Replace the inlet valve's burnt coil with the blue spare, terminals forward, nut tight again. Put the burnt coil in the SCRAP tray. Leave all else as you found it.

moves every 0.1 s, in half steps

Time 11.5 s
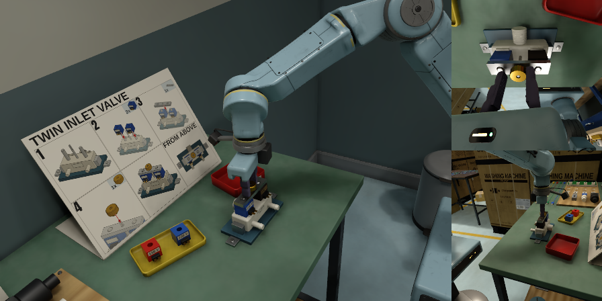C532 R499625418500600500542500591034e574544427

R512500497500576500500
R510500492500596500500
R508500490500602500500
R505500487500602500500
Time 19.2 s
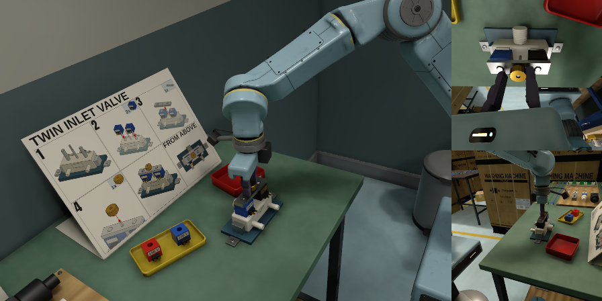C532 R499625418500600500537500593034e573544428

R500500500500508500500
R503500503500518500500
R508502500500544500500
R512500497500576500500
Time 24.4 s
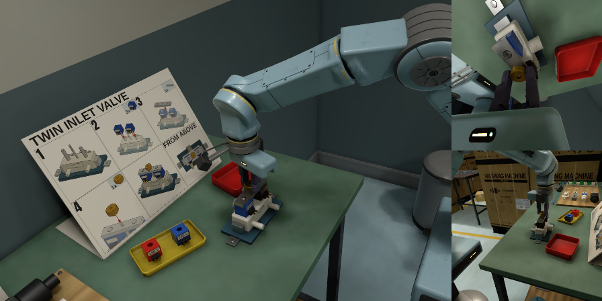C532 R495625417500600500429500571024e566547386

R492502490500378500500
R493502489500380500500
R497502488500380500500
R499502488500382500500
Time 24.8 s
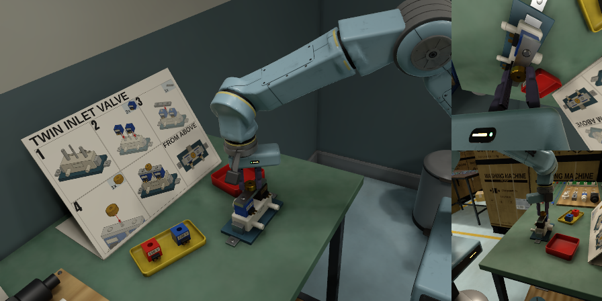C532 R494625414500600500400500500024e567545394

R503502487500380500500
R506502488500380500500
R508502490500382500500
R510502492500384500500
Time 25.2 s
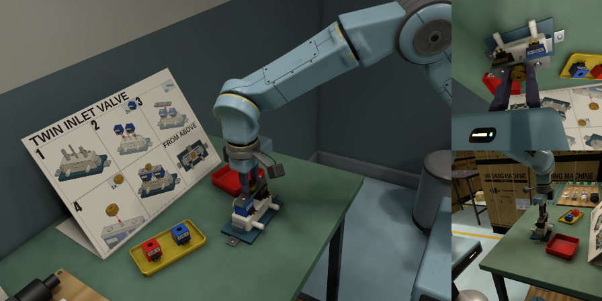C532 R496625412500600500446500416024e570543400

R511502493500386500500
R511502495500388500500
R512502499500388500500e511492520
R513502501500388500500
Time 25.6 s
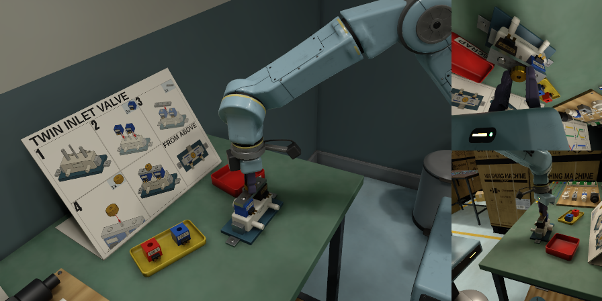C532 R498625412500600500528500404024e572541406

R511502504500390500500
R510502506500392500500
R508502506500392500500
R506500509500394500500
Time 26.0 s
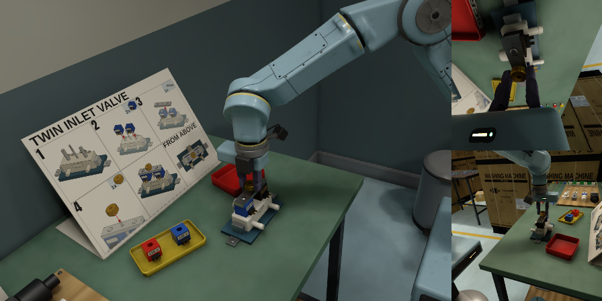C532 R500625413500600500589500454024e574541412

R504500509500392500500
R502500510498392500500
R500500510498392500500
R498500511500392500500
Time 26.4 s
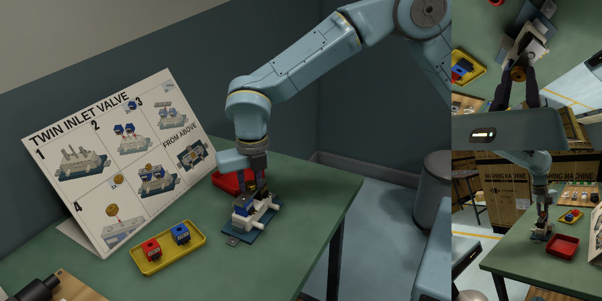C532 R500625416500600500595500533024e574541419

R496500509500392500500
R493500508498394500500
R493500506498408500500
R495500503500430500510
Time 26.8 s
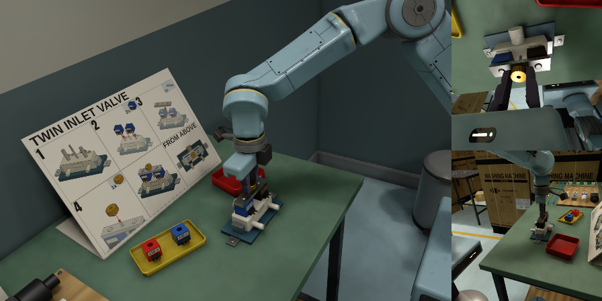C532 R499625417500600501549499587024e574544426

R496500501500458500500
R498500500498484500500
hold
hold
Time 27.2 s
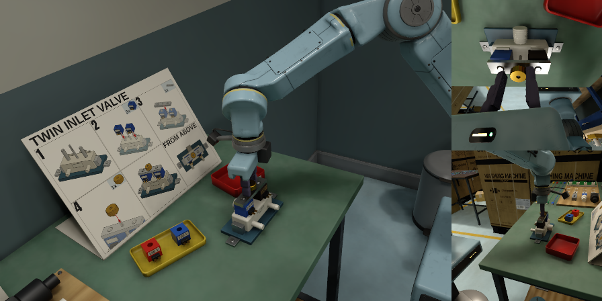C532 R499625418500600500538500593034e573544427

R502500502500508502500
R503502503500516502500
R507502503500544500500
R510502498500576498500
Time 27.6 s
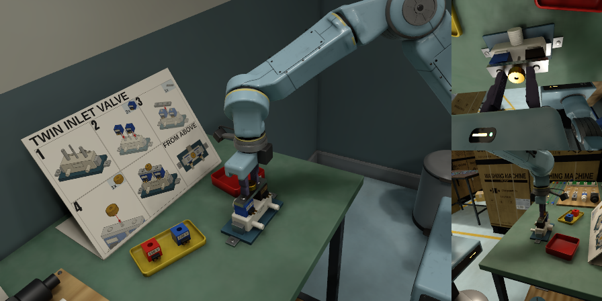C532 R500625418500600500559500581034e574543426

R510500490500594500500
R510500488500600500500
R507498486500604500500
R503500487500604500500
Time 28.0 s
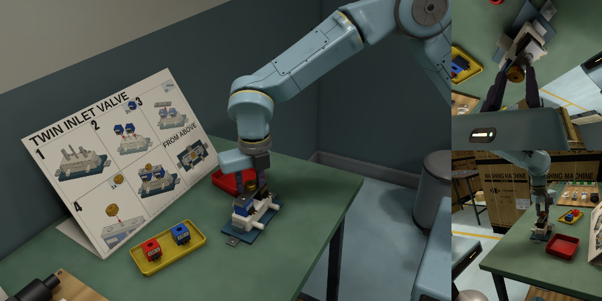C532 R501625415500600500598500518034e575541420

R501500485500604500500
R499500486500606500500
R497500484500608498500e495498460
R493500485500608498500
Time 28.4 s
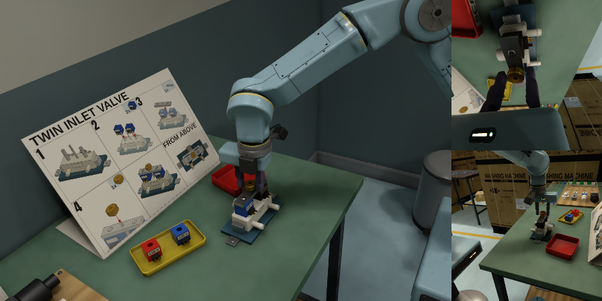C532 R501625413500600500587500451034e575540413

R489500488500610500500
R486500493502608500500
R484500493500608500500
R485502495500608500500
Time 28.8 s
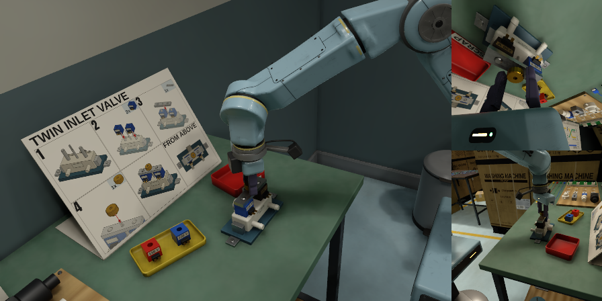C532 R498625410500600500514500401034e572541406

R484500502500612500500
R484500503500614498500
R485500507500614500500
R486502511500614500500
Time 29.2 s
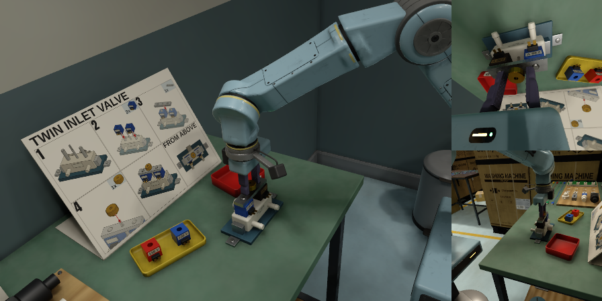C532 R495625411500600500434500425034e569543400

R489500513500616500500
R491500514500618500500
R495500515500618500500
R498500519500618500500
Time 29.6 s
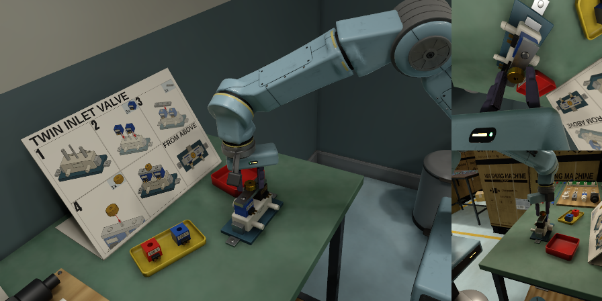C532 R493625415500600500400500503034e567545394

R504500518500620500500
R508502517500620500500
R509500514500618500500e496510462
R513500513500620500500e497512458
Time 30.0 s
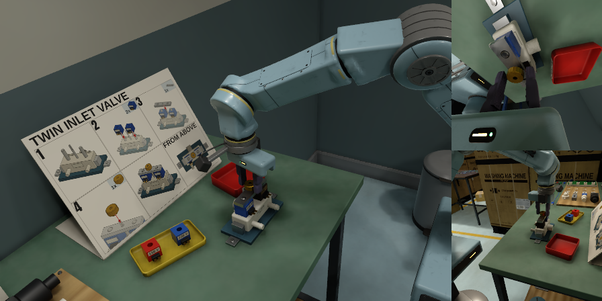C532 R495625418500600500440500580034e565548387

R516500509500618500500
R518500506500618502500
R516500500500618502500
R516500497500616500500
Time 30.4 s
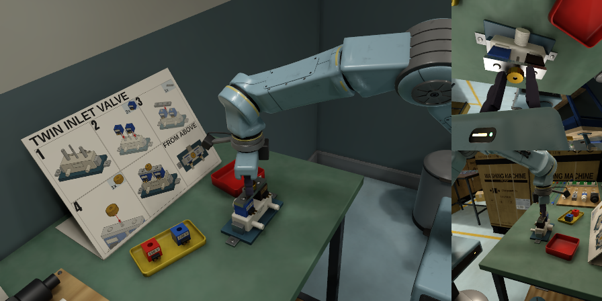C532 R498625418500600500526500597034e565550378

R513500495500606500500
R511500493500582500500
R503500493500550500500e493522467
R499500494500522500482
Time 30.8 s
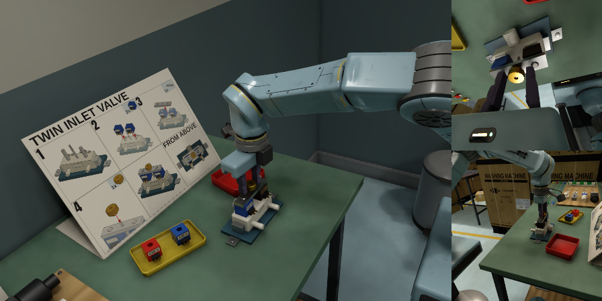C532 R500625417500600500570500571034e564555370

R497502495500508500500
R500500500
hold
hold
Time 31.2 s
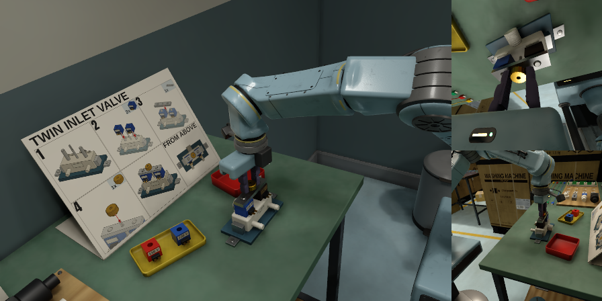C532 R499625416500600500572500570025e563556369

hold
hold
hold
R499500504502474500500
R497500507502446500500
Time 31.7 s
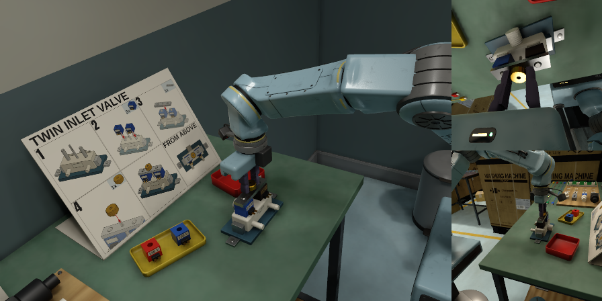C532 R499625417500600500562500578024e563555369

R493502508500416500500
R491502506502392500500
R489502505502382500500
R488502501502380498500
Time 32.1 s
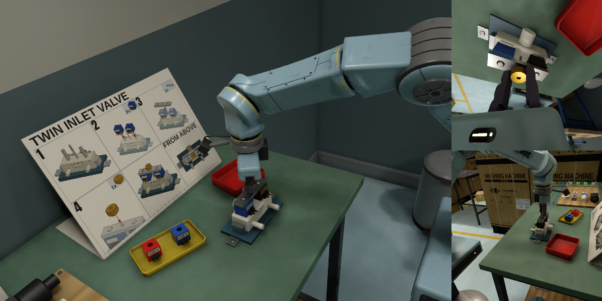C532 R497625417500600500489500599024e565550378

R489502498502378498500
R489502496500378500500
R490502494500378500500
R494502491502380500500
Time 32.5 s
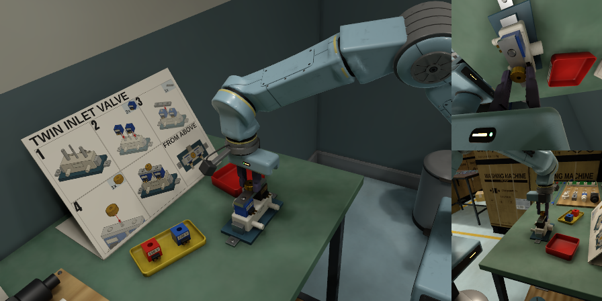C532 R495625416500600500415500553024e566547388

R496502491502378500500
R497502488500380498500
R502502489500382500500
R504502489500380500500
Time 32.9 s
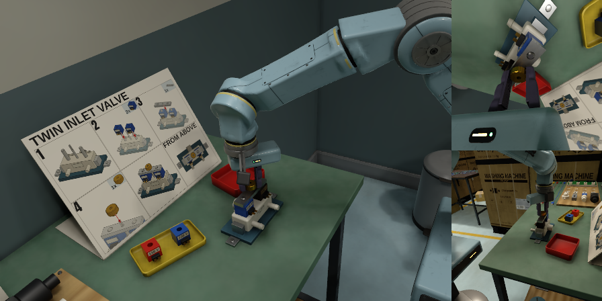C532 R494625413500600500405500468024e568545395

R506502490502378500500
R508502490500380500500
R509500494500382500500e509492523
R511500495500384500500
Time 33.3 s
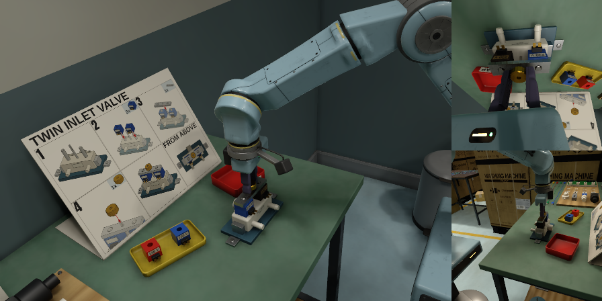C532 R496625412500600500465500406024e570543401

R512500497500386500500
R512500499500388500500
R511500502500388500500
R511500504500392500500
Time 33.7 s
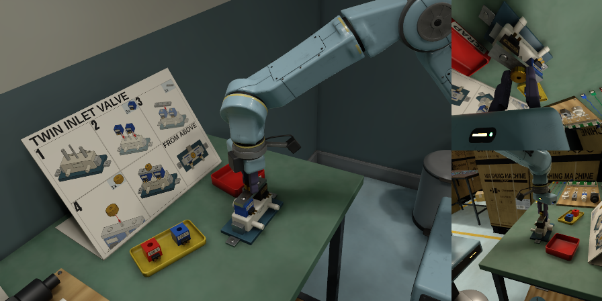C532 R499625412500600500547500411024e573541407

R510500506500392500500
R508498506500392500500
R506498509500392500500
R504498509500392500500
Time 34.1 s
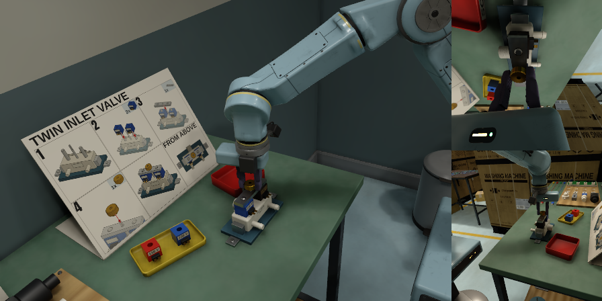C532 R500625414500600501596500473024e574541414

R502498510500392500500
R500498510500392500500
R498498509498392500500
R495498507498394500500
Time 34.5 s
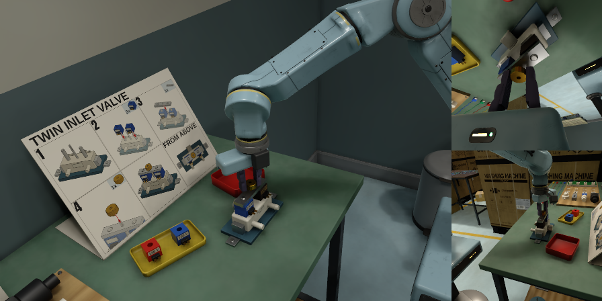C532 R500624416500600501586500551024e575542420

R493498508498392500500e497508523
R493498506500408500500e496508519
R495498503500430500500e496508517
R496500501500458500500
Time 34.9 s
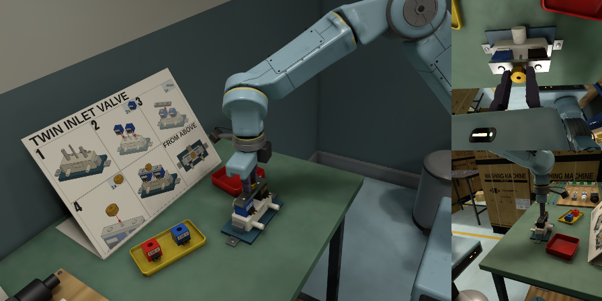C532 R499624418500600500541500591024e574543425

hold
hold
hold
R500496500
R500492500
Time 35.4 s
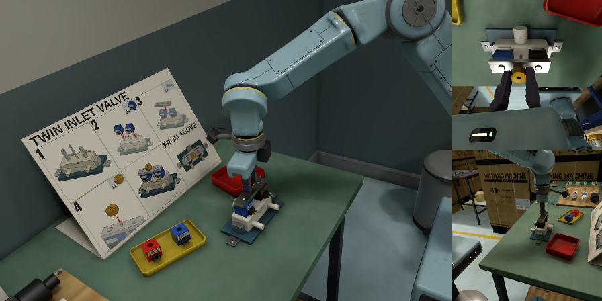C532 R498624417500600501538500592024e574544426

R500488500
R500488500
R500488500
R500488500
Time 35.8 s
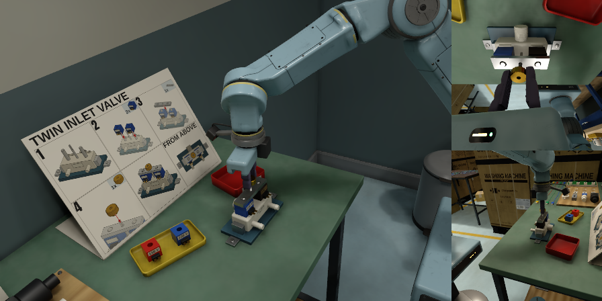C532 R498621417500600500538500592024e574543425

R500488502
R500488502
hold
hold
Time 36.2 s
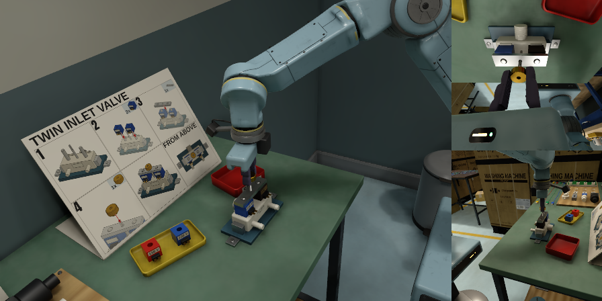C532 R499619418500600500538500592024e575542425

hold
R508492500500502500500
R519486502500504500500
R536488506500510500500
R551496509500516500500
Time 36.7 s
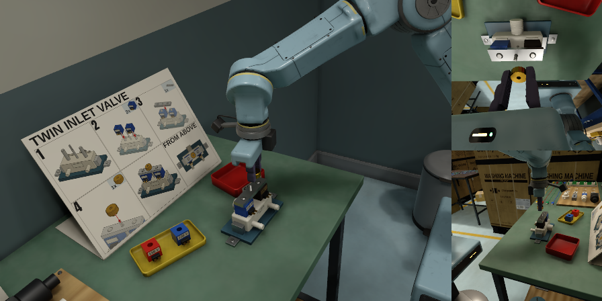C532 R503618418500600501542500591024e579540424

R574500512500522500500
R591504514500528500500
R595518514498530498500
R587538513498526498500
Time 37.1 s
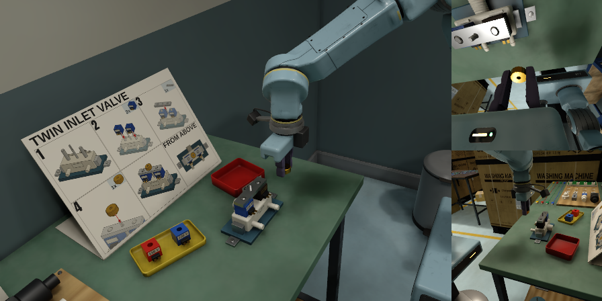C532 R521619421500600500559500581024e593532422

R564566510500520498500
R540586505500512500500
R517590502500506500500
R506580501
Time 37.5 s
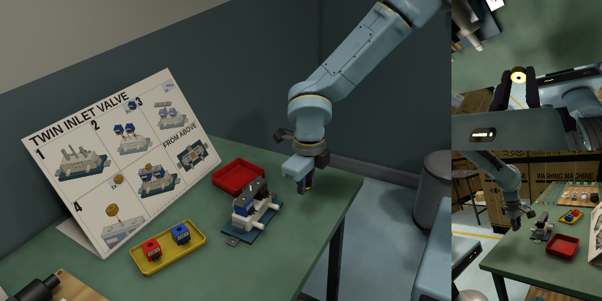C532 R531636422500600500567500574024e592533423

R502562500
R500542500
R500522500
R500512500500500500511
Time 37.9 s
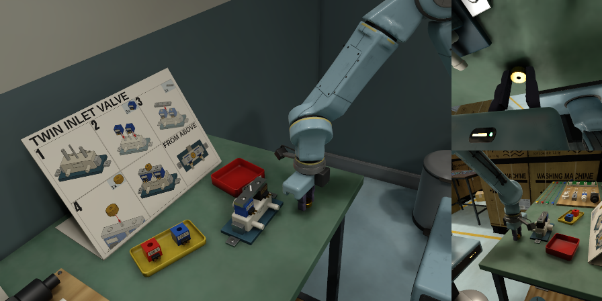C532 R531646422500600500567500574024e586536426

hold
hold
hold
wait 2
R500494502
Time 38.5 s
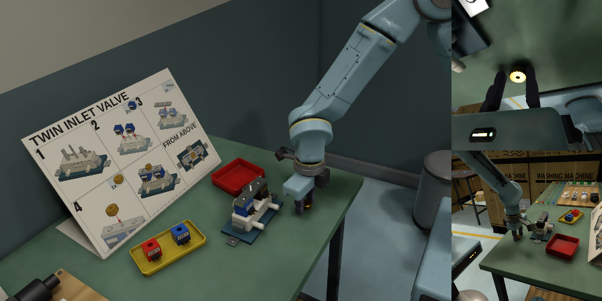C532 R531647422500600500567500574035e586536426

R503486503
R503468503
R502448502
R500426502
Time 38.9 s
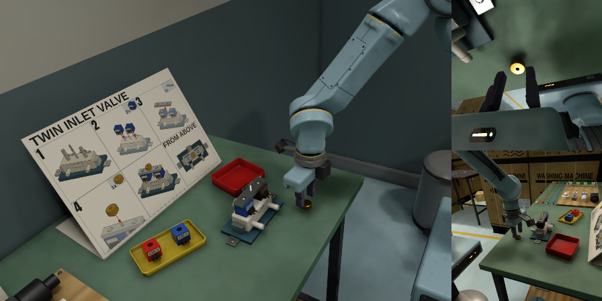C532 R531640423500600500567500574035e591534425

R494412499500506500500
R480410494500526500500
R464420487500546500500
R453444484500562498500
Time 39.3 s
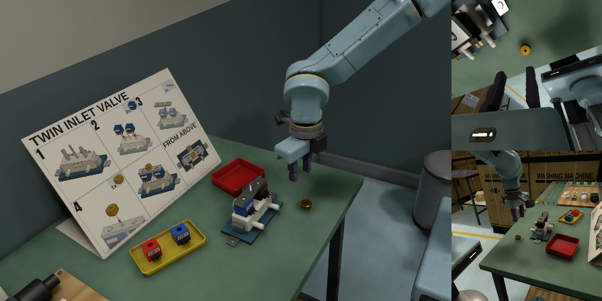C532 R527621421499600500579500561035e598530419

R449466481500570498500
R447484481500572498500
R447492481500572500500
R447500481500572500500
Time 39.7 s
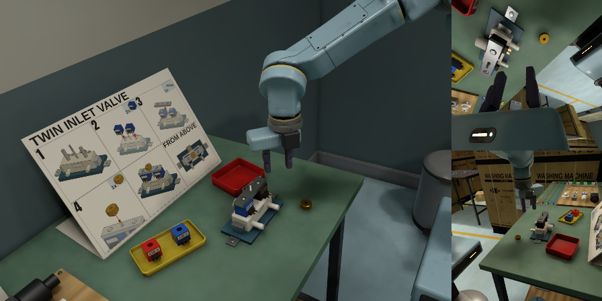C532 R516616418500600500599500512035e590532418

R447506481500572500500
R447512481500572500500
R449518483500570500500
R462530484500556500500
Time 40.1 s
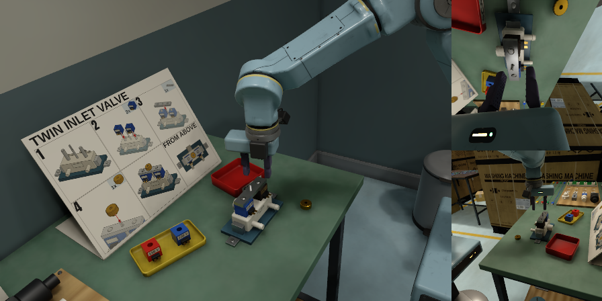C532 R504618414500600500591500459035e580537415

R473540490502538500500
R485540495502518500500
R494534499500506500500
R497522503
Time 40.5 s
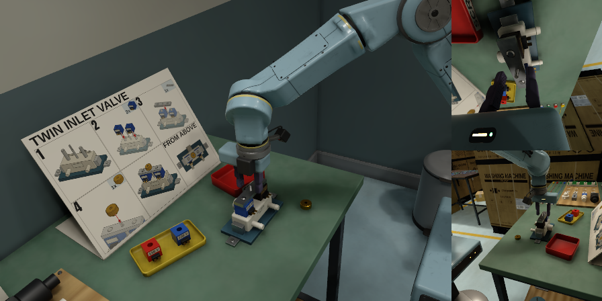C532 R501626412500600500582500443035e574541414

R495512505500500502480
R497506503
hold
hold
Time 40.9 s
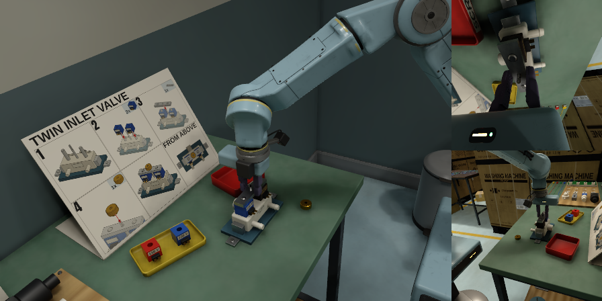C532 R500628413500600500582501443024e573542414

hold
hold
hold
hold
R500492500
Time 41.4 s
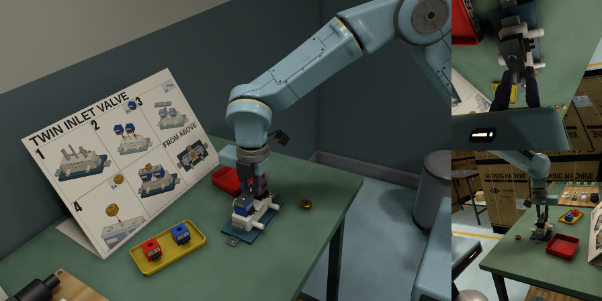C532 R500628413500600500582501443023e573542414

R500482500
R500470500
R502464498
R510464490
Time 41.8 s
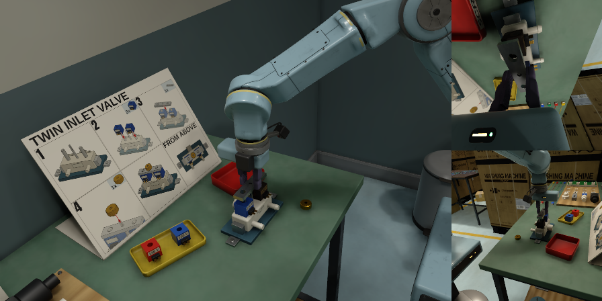C532 R500623413499600500582501443023e575540414

R522470479
R533484466
R543504455500500498500
R555520443
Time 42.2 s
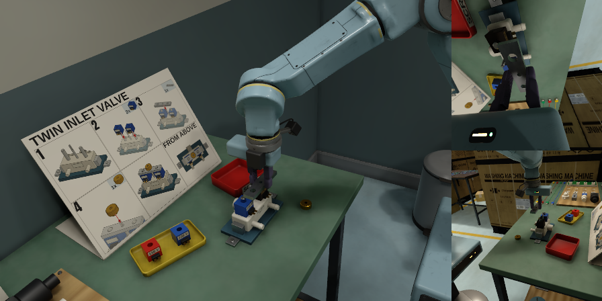C532 R507620406500600500582500443023e581536411

R560536437500502500500
R551558446500502500500
R536578461
R522586479
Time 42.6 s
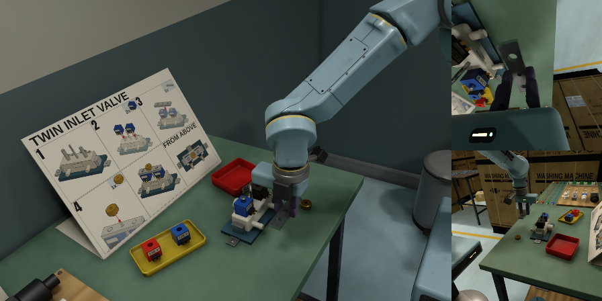C532 R516629395500600500582500443023e583535407

R512578491
R503560497
R500540498
R500522500
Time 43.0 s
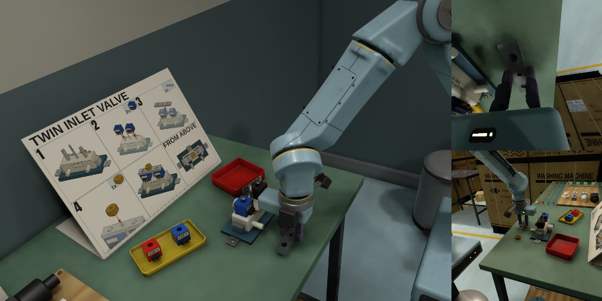C532 R518645393500600500582500443023e576539406

R500512502500502500512
hold
R500500500
hold
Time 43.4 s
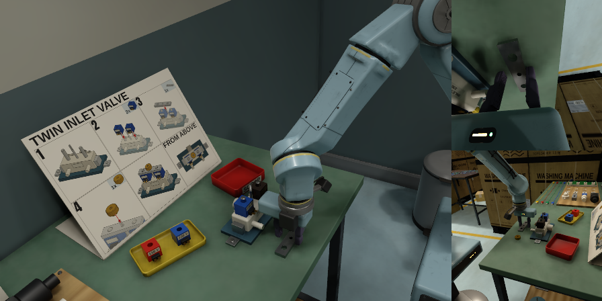C532 R518647393500600500582500442036e575539406

hold
hold
R503494497
R505484497
R503464497
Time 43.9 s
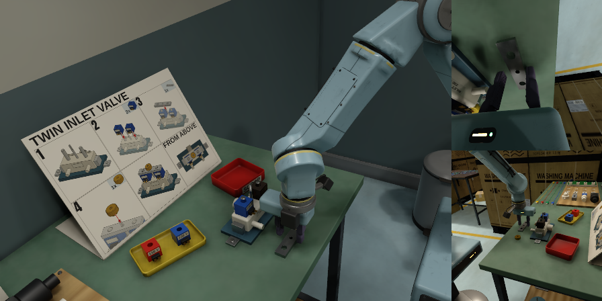C532 R519644393500600500581500442036e576538406

R500442500
R500420502500498500500
R497404505500498500506
R486404521
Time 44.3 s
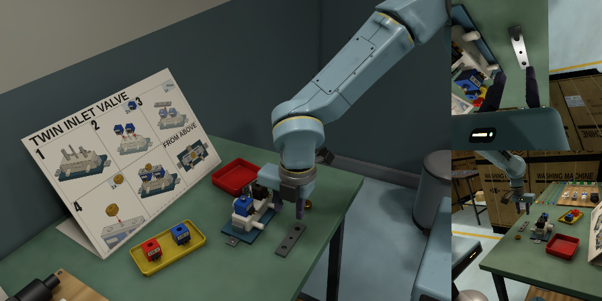C532 R519626394500600500582500443040e585533406

R477416542
R465444565
R456474579500498500500
R453508584e463520527
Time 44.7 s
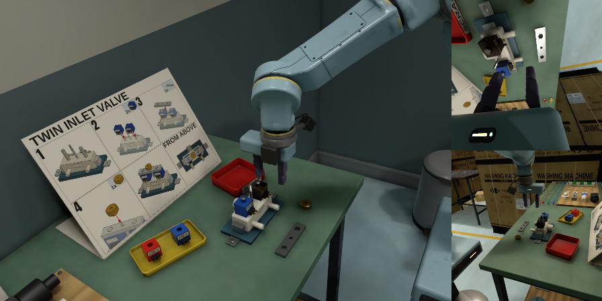C532 R512616406500600500582500443042e587533410

R458532579500498500500
R472550551
R484560528
R492552510
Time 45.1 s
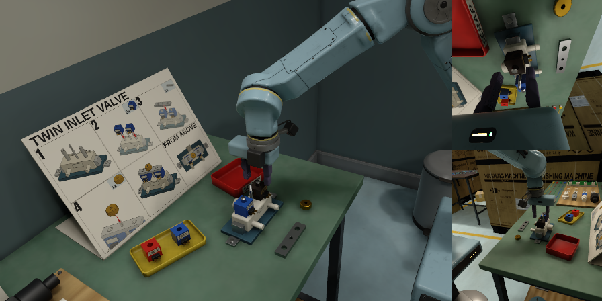C532 R506626418500600500583500444042e578538415

R497540505
R498526502
R497514503
R496506501
